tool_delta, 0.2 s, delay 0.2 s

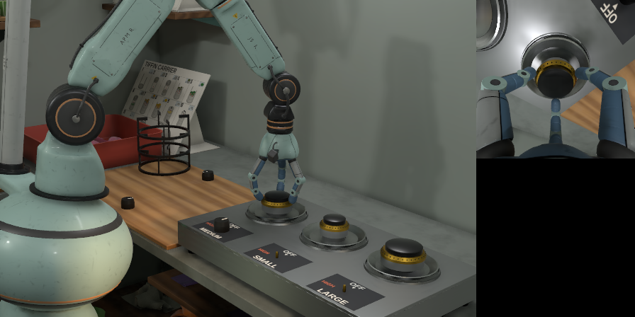R 95 547 1547, -1 100 -1, -74 0 67, 70, tips 0 -43 146, 37 22 146, -37 22 146. Base. Camera 673, 0 29 96, 100 -1 0

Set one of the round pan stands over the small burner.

R499506485500500500502t500499500i501500501m499501500
